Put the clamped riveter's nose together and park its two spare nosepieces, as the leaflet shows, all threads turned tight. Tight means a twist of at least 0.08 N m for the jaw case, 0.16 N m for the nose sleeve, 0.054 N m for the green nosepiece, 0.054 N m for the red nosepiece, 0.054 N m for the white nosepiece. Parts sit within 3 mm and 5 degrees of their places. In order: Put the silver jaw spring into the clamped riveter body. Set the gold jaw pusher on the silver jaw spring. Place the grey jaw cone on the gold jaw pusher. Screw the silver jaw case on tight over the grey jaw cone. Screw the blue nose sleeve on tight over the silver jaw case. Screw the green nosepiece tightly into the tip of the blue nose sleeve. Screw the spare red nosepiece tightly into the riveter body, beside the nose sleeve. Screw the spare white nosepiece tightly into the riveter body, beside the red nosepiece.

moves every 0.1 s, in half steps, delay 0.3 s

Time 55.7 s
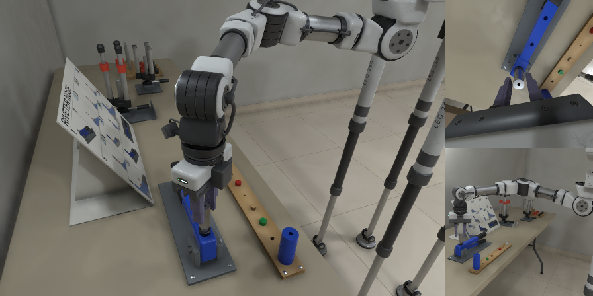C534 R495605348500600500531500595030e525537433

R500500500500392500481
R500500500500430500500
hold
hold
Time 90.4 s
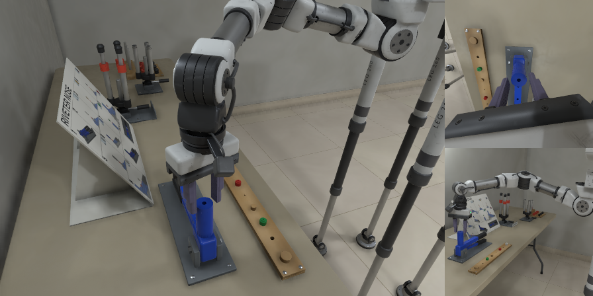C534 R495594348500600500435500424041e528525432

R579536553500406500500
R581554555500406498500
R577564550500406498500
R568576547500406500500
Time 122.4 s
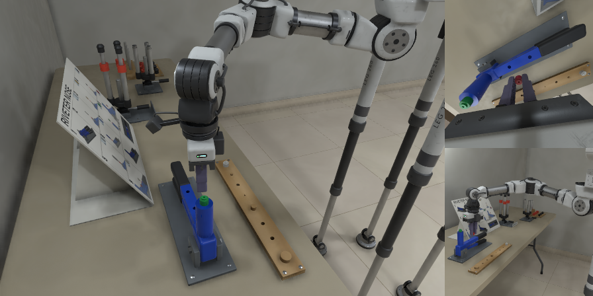C534 R490607365501600500463500593015e522538449

R500500500
hold
hold
hold
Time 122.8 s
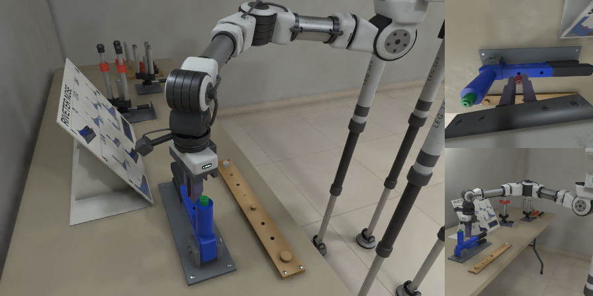C534 R489610364500600500446500584015e522540447

hold
R500510500
R500520500
R500524500
R500518500
R500512500
R500508500
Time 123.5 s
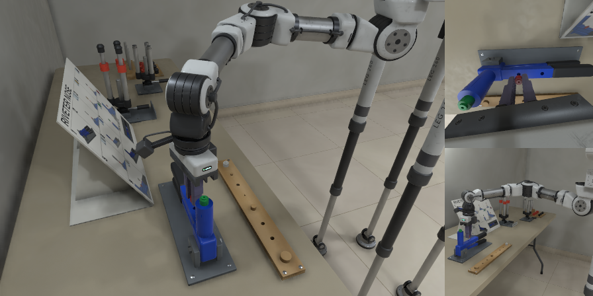C534 R489612364500600500447500585015e522542447

R500508500
R500506500
R500504500
hold
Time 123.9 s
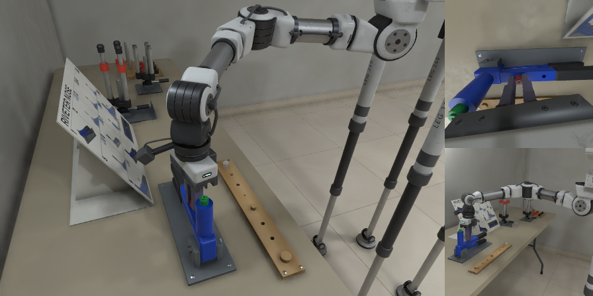C534 R489615364500600500447500585015e522543447

hold
R500504500500550500500
R500504500500598500500
R500504500500622500500
R500504500500624500500
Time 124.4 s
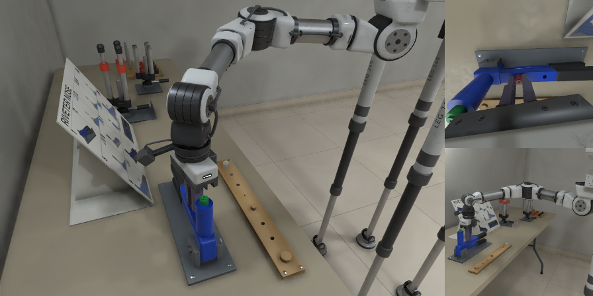C534 R489615364500600500457500590015e522543447

R500504500500626500500
R500504500500626500500
R500504500500626502500
R500504500500624502500
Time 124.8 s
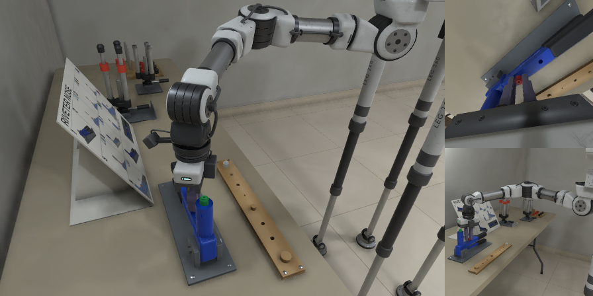C534 R489615364500600500531500595015e522541447

R500504500500624500500
R500504500500626500500
R500502500500626500500
R500502500500626500500
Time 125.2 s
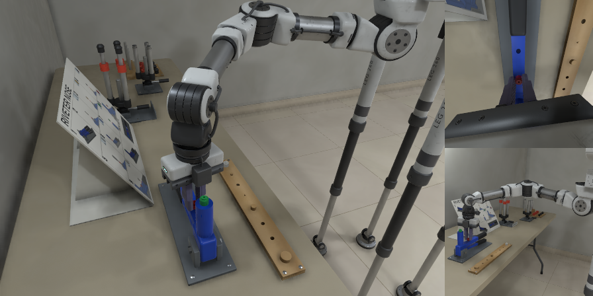C534 R489615364500600500593500536015e522539446

R500502500500624502500e503482496
R498502500500624502500
R500502500500624500500
R500502500500624500500
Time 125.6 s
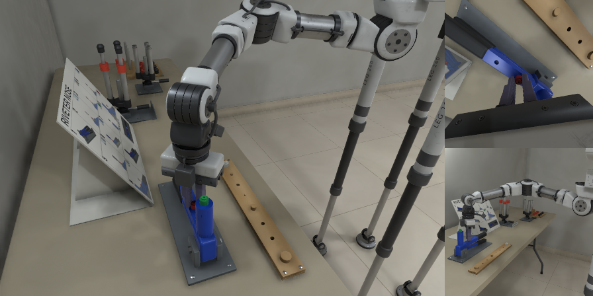C534 R489615364500600500586500449015e522537445

R500502500500624500500
R500502500500624500500
R500502500500624500500
R500502500500624502500
